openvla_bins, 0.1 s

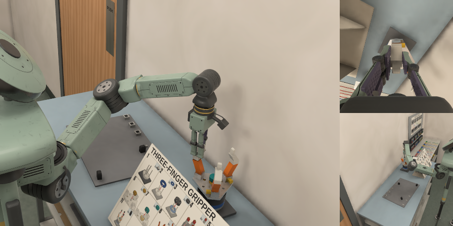R 99 121 1341, -5 86 50, 54 -40 74, 21. Base. Camera 1014, 9 -85 -52

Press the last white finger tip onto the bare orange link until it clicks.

128 128 128 128 128 128 22 128 128 128
